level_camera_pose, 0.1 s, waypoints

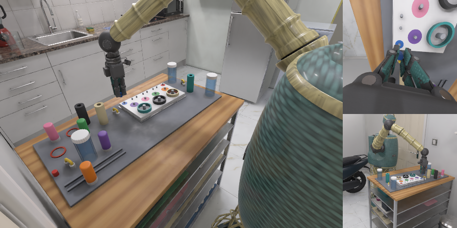R -255 435 772, -1 100 0, 55 0 -84, 13. Base. Camera 546, -1 60 80, 100 2 0
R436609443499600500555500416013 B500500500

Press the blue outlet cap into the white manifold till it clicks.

R438615445500600500554500416000
